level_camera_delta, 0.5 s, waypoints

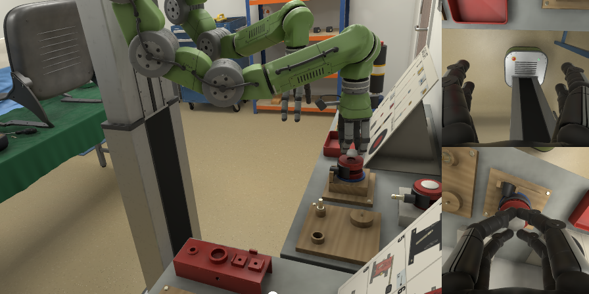R 286 416 788, 0 100 0, 7 0 100, 0, tips 20 -4 146, 18 8 147, -18 9 147, -18 -11 148. L 188 368 985, 0 100 0, -42 0 -91, 126, tips 18 74 147, 18 -74 147, -18 -74 147, -18 74 147. Base. Camera 536, -5 43 90, 99 11 0

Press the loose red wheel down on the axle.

R500520500t498511495i500481491m500483492r500521490 L500500500 B500500500
